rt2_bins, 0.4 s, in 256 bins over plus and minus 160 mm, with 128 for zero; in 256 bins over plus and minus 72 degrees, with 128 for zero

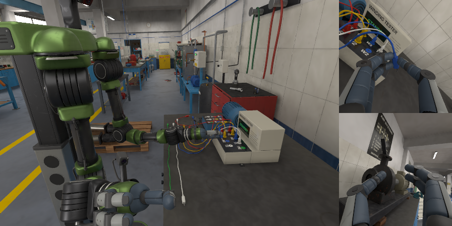R 339 -611 1340, 43 -69 58, -90 -35 26, 40, tips 0 -29 145, 12 28 147, -12 28 146. L 646 4 1109, 98 16 -14, 22 -79 57, 6, tips 0 12 144, 12 -12 146, -12 -10 147. Base. Camera 364 -784 1531, 4 94 -35, 100 -5 -3

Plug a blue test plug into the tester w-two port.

0 128 128 128 128 128 128 173 128 128 128 128 128 128 128 128 128 155 166 114 173 127 125 255 128 130 129 128 126 129 128 126 129 128 128 128
